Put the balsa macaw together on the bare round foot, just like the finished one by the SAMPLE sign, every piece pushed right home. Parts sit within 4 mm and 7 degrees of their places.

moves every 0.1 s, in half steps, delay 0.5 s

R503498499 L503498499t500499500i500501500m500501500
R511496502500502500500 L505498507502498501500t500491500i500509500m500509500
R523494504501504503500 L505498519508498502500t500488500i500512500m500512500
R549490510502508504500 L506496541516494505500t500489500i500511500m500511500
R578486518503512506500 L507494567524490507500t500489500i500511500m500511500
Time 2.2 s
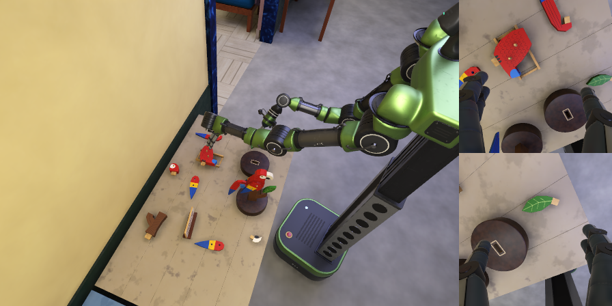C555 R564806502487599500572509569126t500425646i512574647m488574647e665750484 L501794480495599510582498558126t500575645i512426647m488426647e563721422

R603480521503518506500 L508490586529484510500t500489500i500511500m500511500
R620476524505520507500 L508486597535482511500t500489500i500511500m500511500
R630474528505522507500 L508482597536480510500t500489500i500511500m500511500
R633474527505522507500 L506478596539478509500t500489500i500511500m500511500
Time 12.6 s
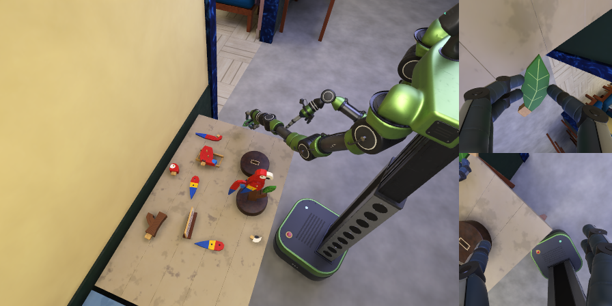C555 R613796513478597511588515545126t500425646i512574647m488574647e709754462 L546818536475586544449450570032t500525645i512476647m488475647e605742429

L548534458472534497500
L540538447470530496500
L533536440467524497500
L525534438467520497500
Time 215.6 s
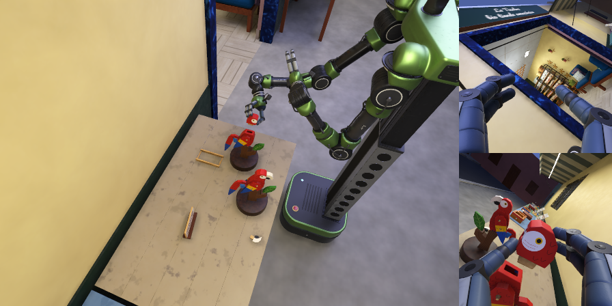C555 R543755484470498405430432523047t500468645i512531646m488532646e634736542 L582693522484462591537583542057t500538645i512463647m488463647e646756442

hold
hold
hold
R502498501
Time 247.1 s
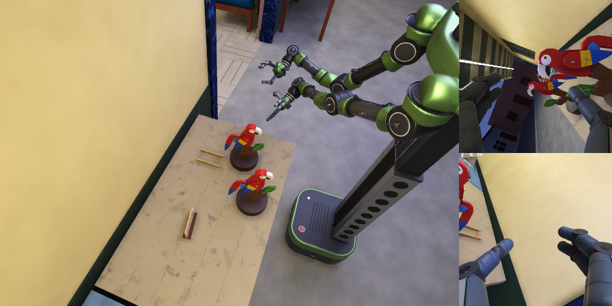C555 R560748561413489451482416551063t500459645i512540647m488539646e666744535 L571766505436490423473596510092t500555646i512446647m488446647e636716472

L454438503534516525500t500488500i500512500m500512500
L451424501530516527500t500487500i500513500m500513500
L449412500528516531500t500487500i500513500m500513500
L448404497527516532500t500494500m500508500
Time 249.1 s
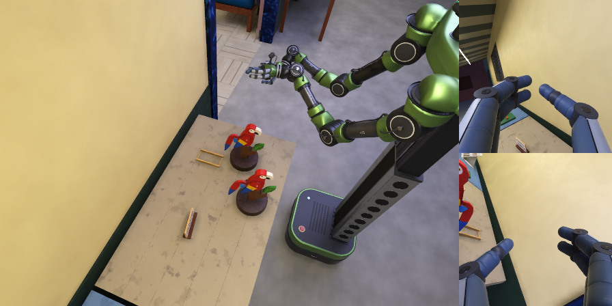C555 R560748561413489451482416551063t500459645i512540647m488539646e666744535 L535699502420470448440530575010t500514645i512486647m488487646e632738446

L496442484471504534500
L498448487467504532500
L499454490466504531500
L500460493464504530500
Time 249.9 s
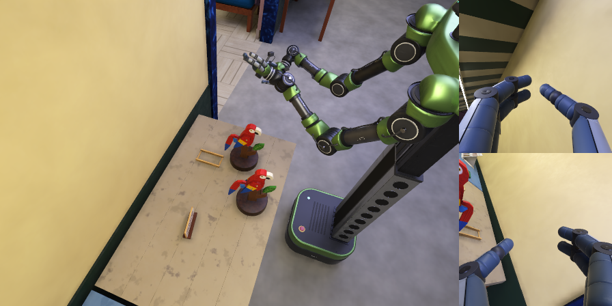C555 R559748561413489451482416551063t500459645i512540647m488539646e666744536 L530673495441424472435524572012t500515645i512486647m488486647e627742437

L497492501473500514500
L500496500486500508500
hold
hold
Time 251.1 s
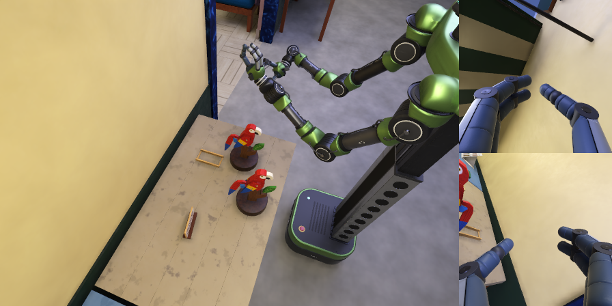C555 R560748561413489451482416551063t500459645i512540647m488539646e666744536 L529665498465407509429533562012t500515645i512486647m488486647e623743430

L475540504454500508500
L469546501455500506500
L467552497456500504500
L463558492455500501500
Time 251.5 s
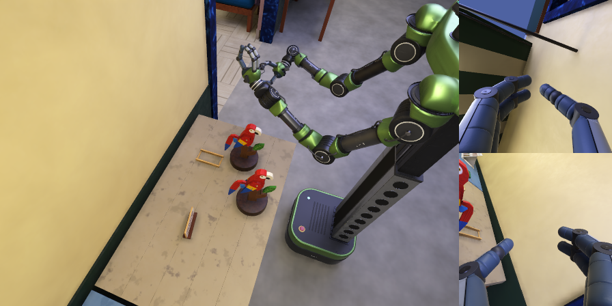C555 R559748561413489451481416551063t500459645i512540647m488539646e666744536 L526668500473409530426540554012t500515645i512486647m488486647e621743427

L462564489454500499500
L460572486455498497500
L461578484456500495500
L462590482458500492500
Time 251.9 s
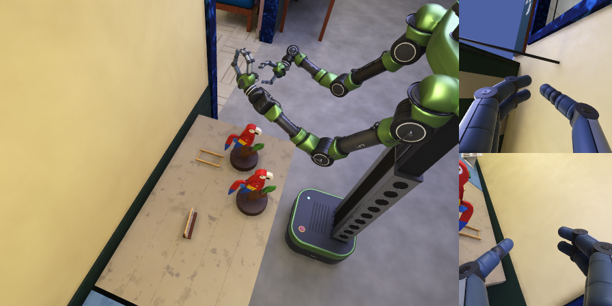C555 R560748561413489451482416551063t500459645i512540647m488539646e666744536 L522675502477419554423549541012t500515645i512486647m488486647e618743423

L464602479460500488500
L467614478463500483500
L470620476465500480500
L475622476467502478500
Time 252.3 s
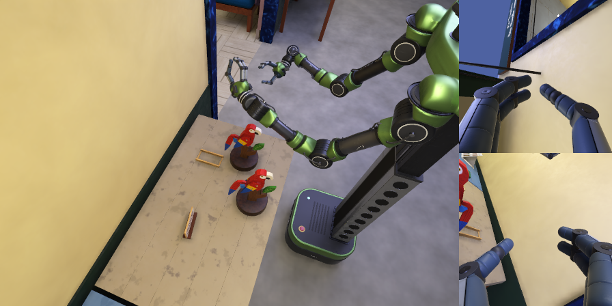C555 R559748561413489451481416551063t500459645i512540647m488539646e666744536 L515686501477436574423558527012t500515645i512486647m488486647e614742420

L479622472467502478500
L482622471469502477500
L486624469470502476500
L490624466471504474500
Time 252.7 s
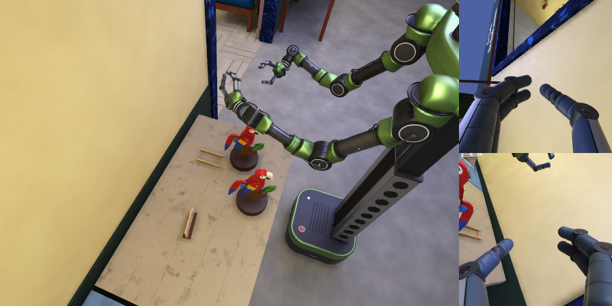C555 R559748561413489451481416551063t500459645i512540647m488539646e666744536 L509702499475454585426566514012t500515645i512486647m488486647e612741417

L495622465471504474500
L499620462472504472500
L503620460472504472500
L506620457473506470500
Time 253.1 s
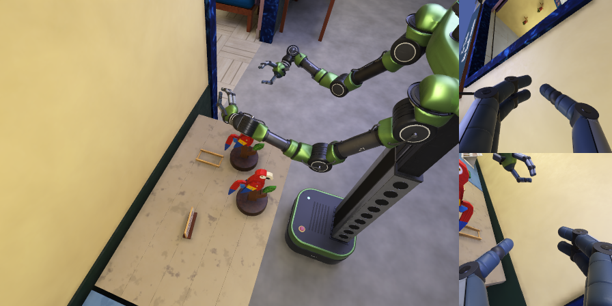C555 R559748561413490451481416551063t500459645i512540647m488539646e666744536 L504723495471475592436576500012t500515645i512486647m488486647e612741415

L510620455474506469500
L517618452474506466500
L521614452474506466500
L526606452476506465500
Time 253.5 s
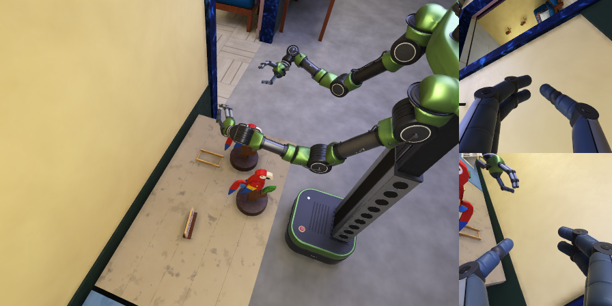C555 R559748561413490451481416551063t500459645i512540647m488539646e666744536 L502746490471496595448584488012t500515645i512486647m488486647e610741413

L527598453478506466500
L530586457482506468500
L528570463484506472500
L524550470487504479500
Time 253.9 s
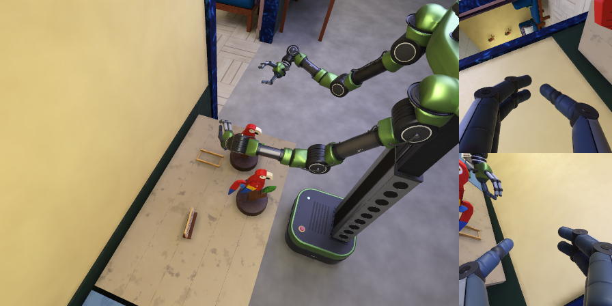C555 R559748561413490451481416551063t500459645i512540647m488539646e666744536 L503770481476518595465590475012t500515645i512486647m488486647e607739411

L518530481492502486500
L512516488495502493500
L507506495
hold
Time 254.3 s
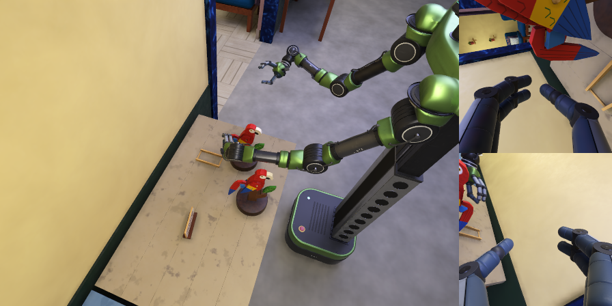C555 R559748561413490451481416551063t500459645i512540647m488539646e666744535 L508788474484534593482592464012t500515645i512486647m488486647e603736410

hold
hold
hold
hold
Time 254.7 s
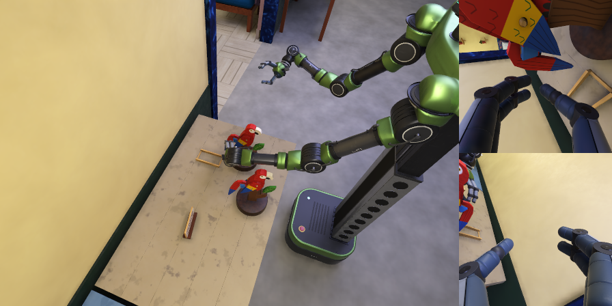C555 R559748561413490451481416551063t500459645i512540647m488539646e666744535 L511796470490540591491591459012t500515645i512486647m488486647e601734410

L504496500
hold
hold
L503498499
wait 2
L500504507
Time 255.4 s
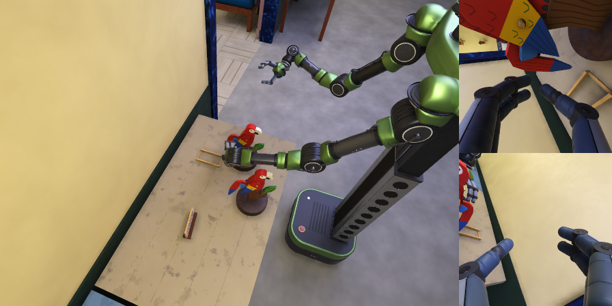C555 R559748561413490451481416551063t500459645i512540647m488539646e666744535 L511796470490541591491591459012t500515645i512486647m488486647e600734410

L497510517
L493518531
L490522536498500499500
L495520536
L498514531
L505506524
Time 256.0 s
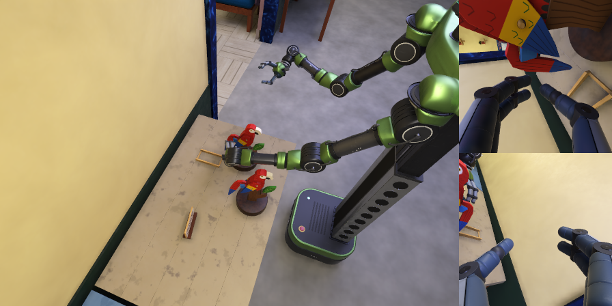C555 R559747561413490451481416551063t500459645i512540647m488539646e666744536 L511796470491541591492591459012t500515645i512486647m488486647e600734410

L508500518
L509496512
L508496510
L506496506
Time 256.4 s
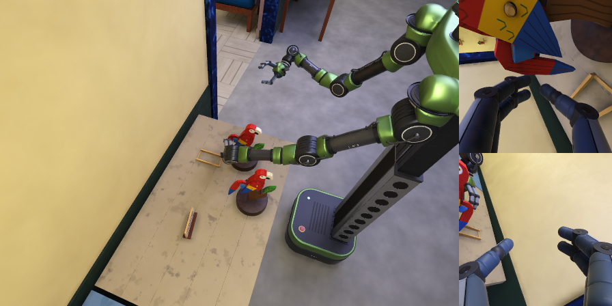C555 R559748561413490452481416551063t500459645i512540647m488539646e666744536 L509800477491541591492591458012t500515645i512486647m488486647e594728414

L505496503
hold
hold
hold
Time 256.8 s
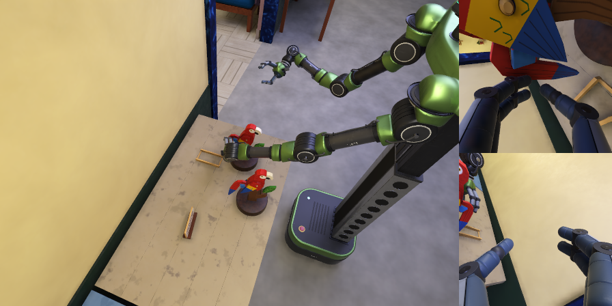C555 R559747561413489451482416551063t500459645i512540647m488539646e666744535 L510801480491541591492590458012t500515645i512486647m488486647e593725416

hold
hold
hold
L506496497
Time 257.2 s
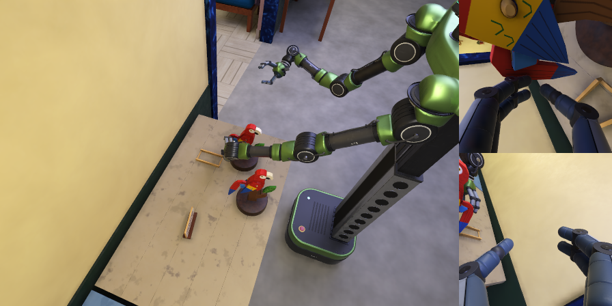C555 R559748561413490451481416551063t500459645i512540647m488539646e666744535 L510801481491541591492590458012t500515645i512486647m488486647e593725417

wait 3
L504492493t500504500i500496500m500496500
L504486486t500513500i500488500m500487500
L505476473t500520500i500480500m500480500
L507466460t500525500i500475500m500475500
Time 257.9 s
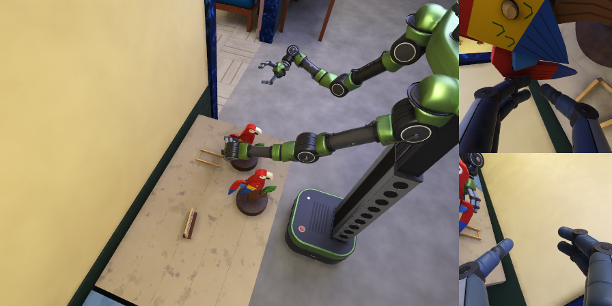C555 R559748561413490451481416551063t500459645i512540647m488539646e666744535 L510801481491541591492590458012t500515645i512486647m488486647e593726417

L509454445t500526500i500473500m500473500
L511446434t500525500i500474500m500474500
L510440427i500483499m500483499
L511440430i500491499
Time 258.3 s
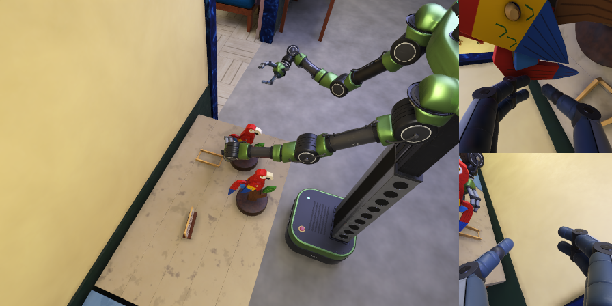C555 R559748561413490451481416551063t500459645i512540647m488539646e666744535 L510800480491541591492590458021t500520645i512482647m488482647e594727416

L508450442
L508464458
L504480477
L504490489
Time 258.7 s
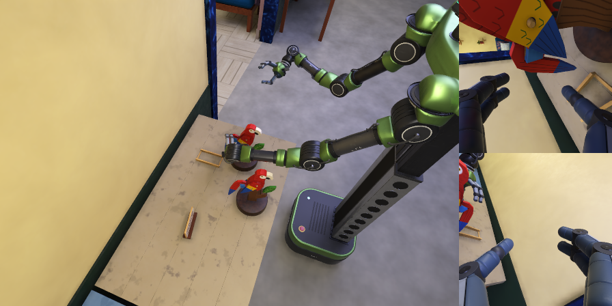C555 R559748561413489451481416551063t500459645i512540647m488539646e666744535 L511793472491542590492590458083t500551646i512451648m488451648e601734411

hold
hold
hold
hold
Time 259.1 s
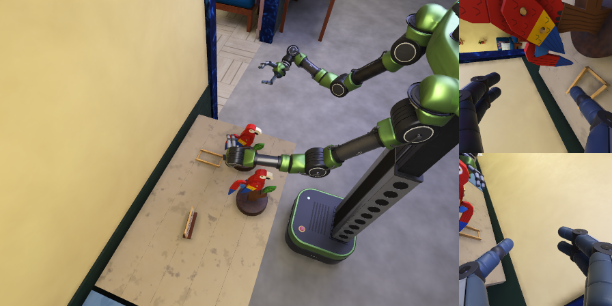C555 R559747561413489451482416551063t500459645i512540647m488539646e666744536 L512785462490542590492590458100t500559646i512442647m488442646e605738406

L503500499
L500502500
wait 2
L503498499
hold
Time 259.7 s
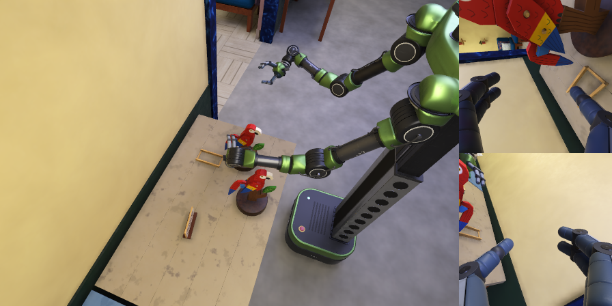C555 R559747561413490451481416551063t500459645i512540647m488539646e666744536 L513784460491541591492590458100t500559646i512442647m488442646e605738406

hold
hold
hold
hold
